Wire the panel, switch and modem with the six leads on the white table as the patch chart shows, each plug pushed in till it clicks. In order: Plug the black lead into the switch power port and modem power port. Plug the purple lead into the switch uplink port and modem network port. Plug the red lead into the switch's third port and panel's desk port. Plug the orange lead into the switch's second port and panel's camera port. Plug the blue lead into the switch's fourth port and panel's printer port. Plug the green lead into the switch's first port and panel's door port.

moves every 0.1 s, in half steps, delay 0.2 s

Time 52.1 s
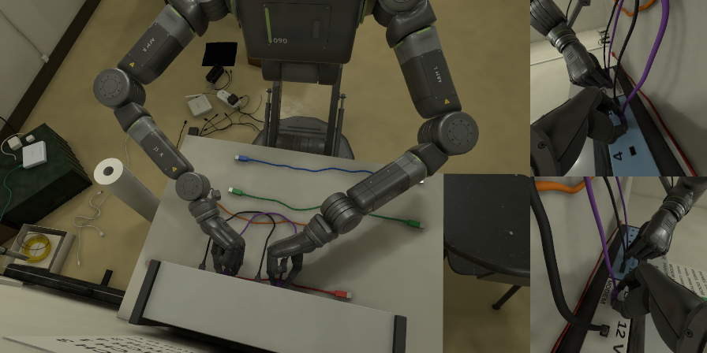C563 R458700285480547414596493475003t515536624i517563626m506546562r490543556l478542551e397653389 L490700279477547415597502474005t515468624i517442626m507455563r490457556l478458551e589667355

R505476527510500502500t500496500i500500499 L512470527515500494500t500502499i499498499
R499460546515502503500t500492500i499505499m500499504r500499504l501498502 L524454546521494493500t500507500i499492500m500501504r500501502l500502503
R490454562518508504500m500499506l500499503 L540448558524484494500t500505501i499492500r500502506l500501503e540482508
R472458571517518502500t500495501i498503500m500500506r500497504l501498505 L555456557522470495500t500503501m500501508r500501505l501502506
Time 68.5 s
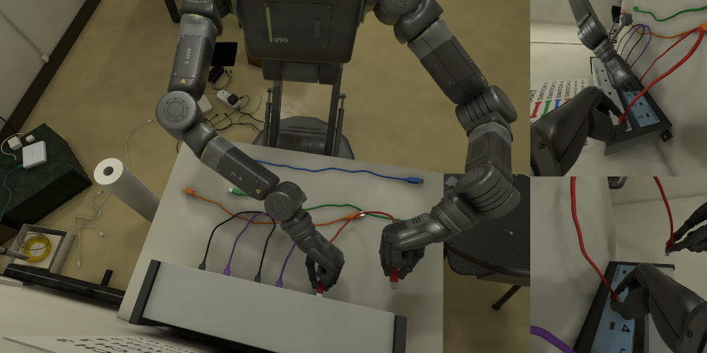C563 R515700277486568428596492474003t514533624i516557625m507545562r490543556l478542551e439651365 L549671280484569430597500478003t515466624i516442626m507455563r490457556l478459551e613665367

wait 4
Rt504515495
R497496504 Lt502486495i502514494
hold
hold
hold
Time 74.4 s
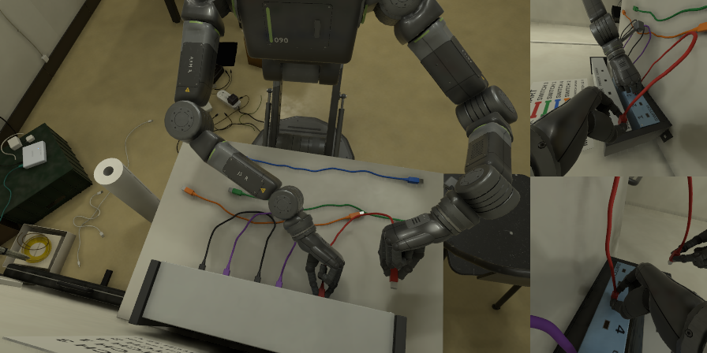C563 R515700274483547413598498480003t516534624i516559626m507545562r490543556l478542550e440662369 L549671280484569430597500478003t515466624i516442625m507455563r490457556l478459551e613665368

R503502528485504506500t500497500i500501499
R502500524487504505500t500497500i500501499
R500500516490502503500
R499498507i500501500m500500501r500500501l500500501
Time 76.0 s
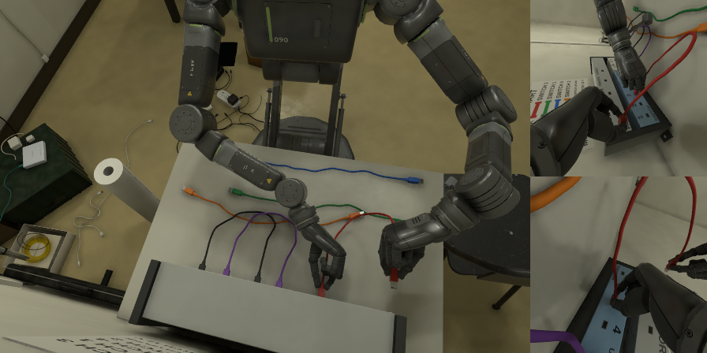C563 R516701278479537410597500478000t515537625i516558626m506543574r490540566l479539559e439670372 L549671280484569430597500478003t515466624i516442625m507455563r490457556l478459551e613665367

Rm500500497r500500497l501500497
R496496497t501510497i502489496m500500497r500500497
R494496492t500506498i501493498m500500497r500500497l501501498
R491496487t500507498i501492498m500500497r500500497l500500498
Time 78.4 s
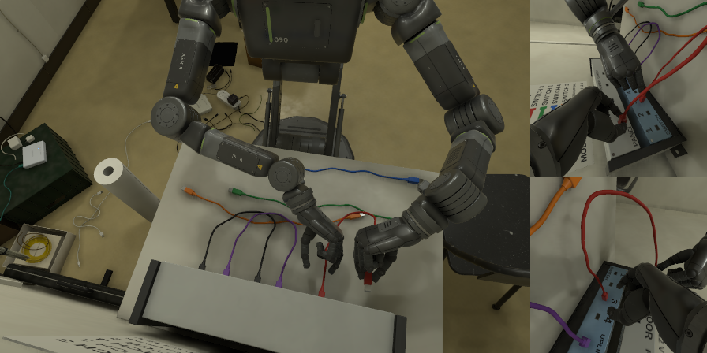C563 R512690290480557420597500475025t515519624i515575625m506543574r490540566l478540559e429658370 L533673278484569430597500478003t515466624i516442626m507455563r490457556l478459551e604667362

R456468544518510495500e456474510 L487508484
R461474537515508494500 L497506490
R468478529512506496500
R480486518
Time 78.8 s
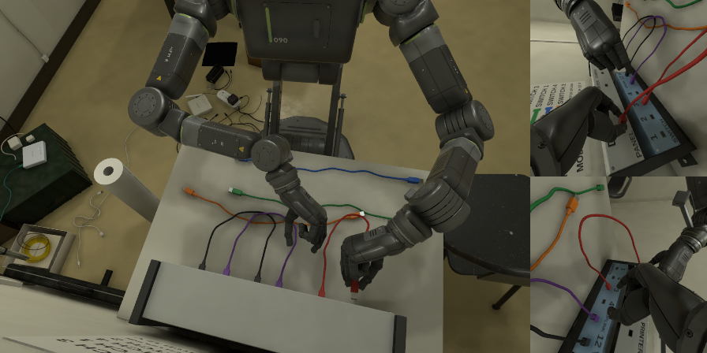C563 R503684299478567430595500469025t515519624i515575625m506543574r490540566l478540559e420652372 L530675275484569430597500478003t515466624i516442626m507455563r490457556l478459551e600667360

hold
hold
hold
hold
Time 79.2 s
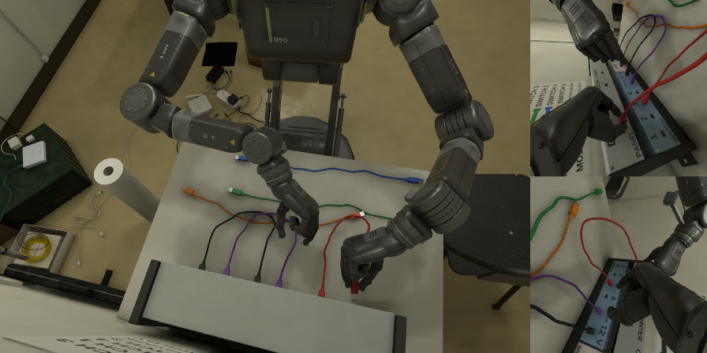C563 R501683301477570432595500468025t515519624i515575625m506543574r490540566l478540559e418651373 L530675275484569430597500478003t515466624i516442626m507455563r490457556l478459551e600667360

hold
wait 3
L496496497500502504500
L495496491502502508500
L494498489502502508500
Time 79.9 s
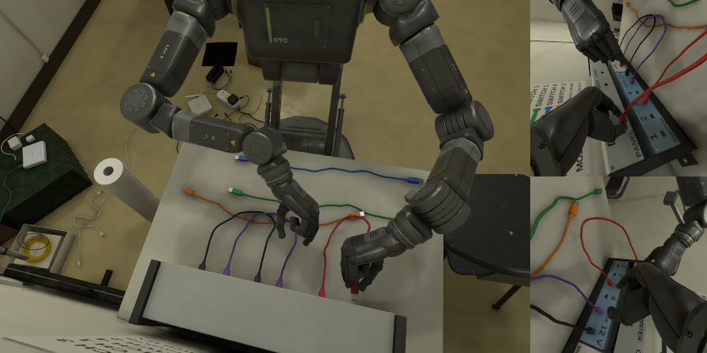C563 R501683301477570432595500468025t515519624i515575625m506543574r490540566l478540559e418651372 L530674274483569430597501477003t515466624i516442626m507455563r490457556l478459551e600668360

L495496491
L496496493
L497496495
L497498495
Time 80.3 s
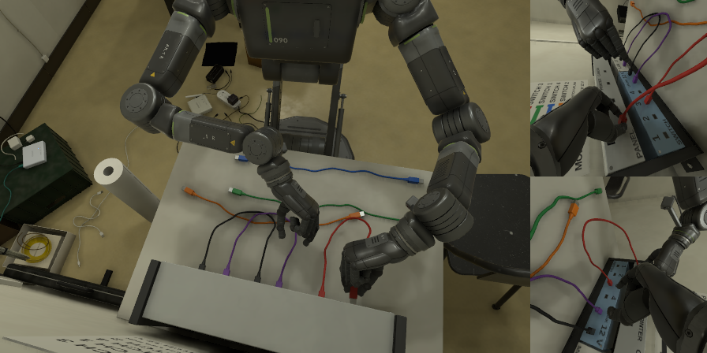C563 R501683301477570432595500468025t515519624i515575625m506543574r490540566l478540559e418651372 L529674272480569431597504476002t515466624i516442626m507455563r490457556l478459551e598668359

L497498495
hold
hold
L499498498
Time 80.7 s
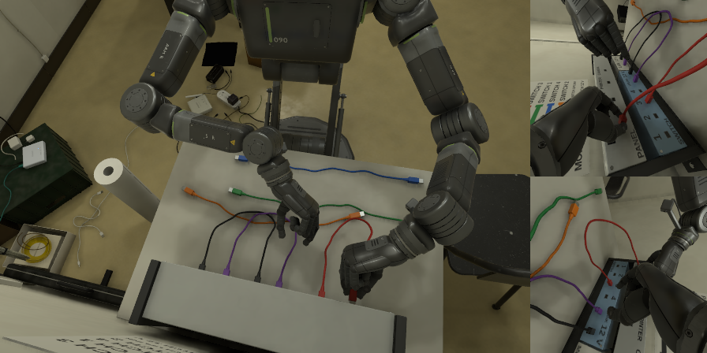C563 R501683301477569432595500468025t515519624i515575625m506543574r490540566l478540559e418651372 L529675271480569431597504476002t515466624i516442626m507455563r490457556l478459551e597667358

hold
hold
L499500498484498504500t503477490i505524489m500501501r500500501l500500501
L499502498470498507500t505465482i508535480
L500504500462498509500t505462479i508538477
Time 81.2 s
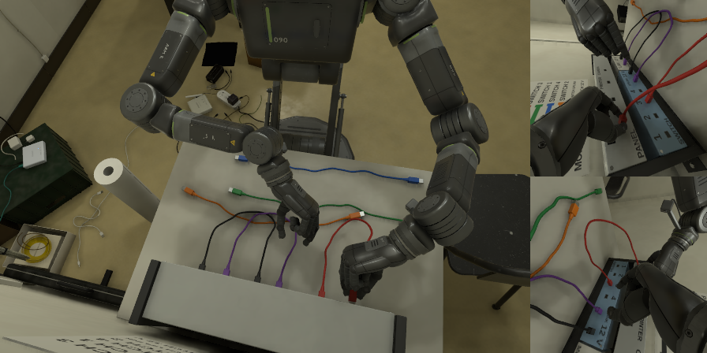C563 R501683301477570432595500468025t515519624i515575625m506543574r490540566l478540559e418651372 L528674271479567428597504476002t516466624i516442626m507455563r490457556l478459551e597668359

L500502500462498509500t505462479
L499498494473498505500m500499499r500500499l500500499
L498496488i508539476
L496494484
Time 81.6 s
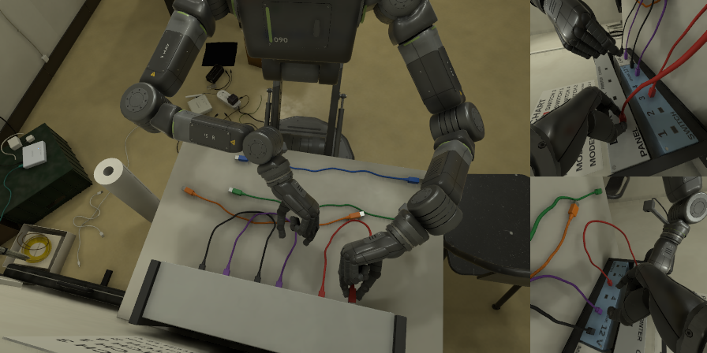C563 R501683301477569432595500468025t515519624i515575625m506543574r490540566l478540559e418651372 L528675270477548415597504476000t516464623i516442626m507455563r490457556l478458552e600676365

L497496481
L497496477
L497496477
L496496480
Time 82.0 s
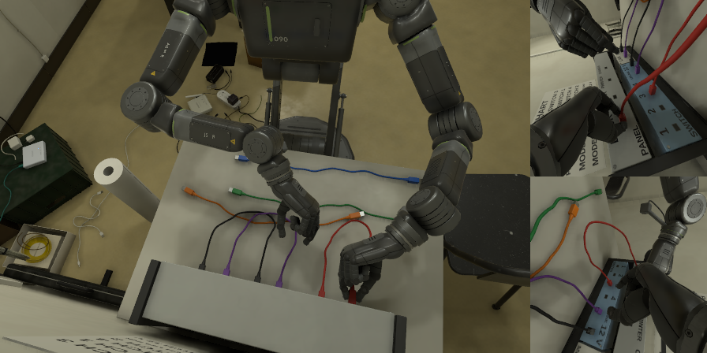C563 R501682302477569432595500468025t515519624i515575625m506543574r490540566l478540559e418651372 L528675269477547415597504476001t517464623i516442626m507455563r490457556l478458551e599675364

L497496481498498501500
hold
hold
hold
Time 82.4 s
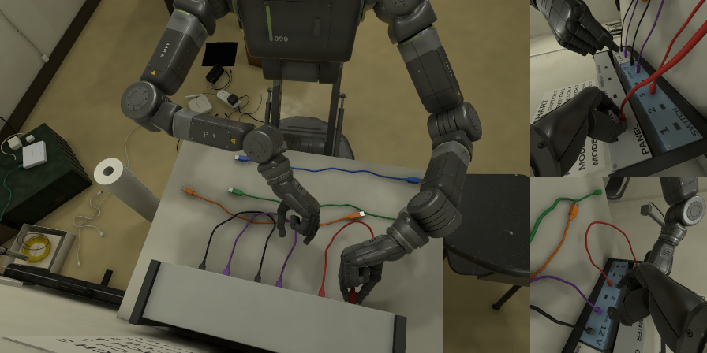C563 R501682302477569432595500468025t515519624i515575625m506543574r490540566l478540559e418651372 L528675268477548415597504476001t517464623i516442626m507455563r490457556l478458551e599675364

R480502506500508500500t500495500i500505500 L498496492t502478491i504524489
R460502514500516500500t500492500i500508500 L499496503498500501500t500498499i500502499
R442504524500524500500 L500496504t500501500i500499500
R436502532500528500500 L501492511502500499500t500501500i500498500
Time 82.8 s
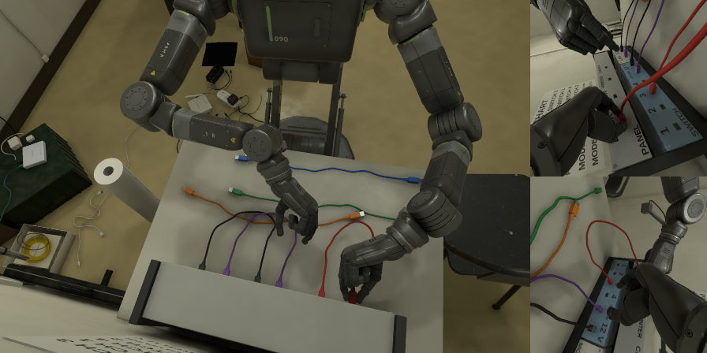C563 R497683303473569433593500463031t515515624i515579625m506543574r490540566l478540559e416652374 L528675269477548415597504476002t517465624i516441626m507455563r490457556l478458551e599675364

R426502539500532500500 L508474528511500494500t500501500i500498500
R419500543500534500500 L516456546518498491500t500501500i500498500
R417500544500536500500e461502530 L516454560522484490500t500507500i500493500m500500502r500501502l500501501
R414502543500538500500 L512472564520468491500t499512501i499488500m500502507r500502506l501502505
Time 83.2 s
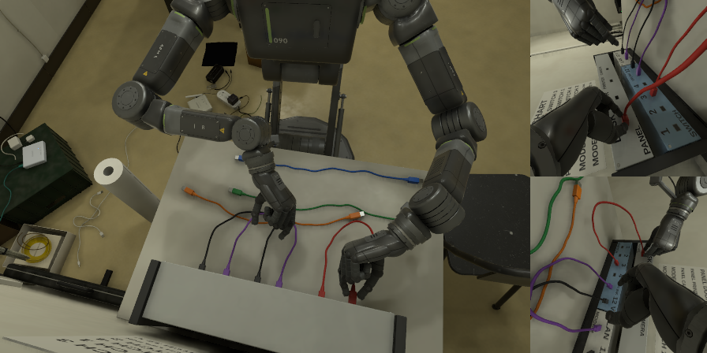C563 R482684310460570441583500444037t515511624i515582625m506544574r490540566l478540559e408655380 L530671273479554418597503476005t517467624i516438626m507455563r490457556l478458551e603672364

R413502542501538502500 L503490557514454497500t499516501i499485500m499501506r500501505l501501504
R412504543501538502500 L500502550509446500500t498515500i499486499m499500506r500501503l501501503
R418506541501540502500 L497508545506444503500i500491500m500500505r500500502l500500502
R422506541500542500500 L496508543504442503500i500495500m500501505r500500502
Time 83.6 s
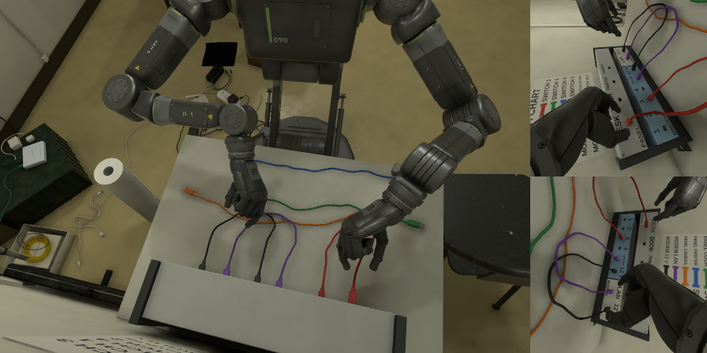C563 R464684319446570453565500424037t515511624i515582625m506544574r490540566l478540559e400656386 L533668285504563422600500505029t515483625i515423626m506456569r490459561l478460555e607671366

R437508536500542500500e490502512 L496508543504442503500t500502500r500500502l500500502
R450510534501542502500e501506502 L498508542504444503500m500500501r500500502
R460510531501542502500 L499508541504442503500r500500502l501500502
R464512530501542502500 L498508539504442503500r500500502
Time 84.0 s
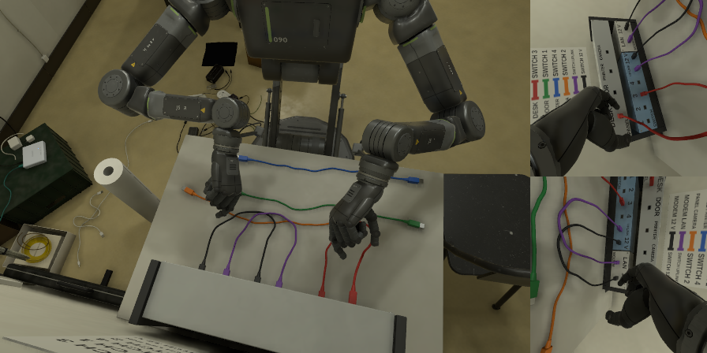C563 R449686327434570471540500408037t515511624i515582625m506544574r490540566l478540559e398657390 L533670294532565431590502544036t515488624i515418626m506457574r490459563l478461557e599677366

R466512530500542500500 L498508539504442503500
R466512530500540500500 L498508539505444502500r500501501l500500501
R469510528500536500500e505494493 L499510537504450500500
R472510524501534502500e497432472 L500512534504454498500
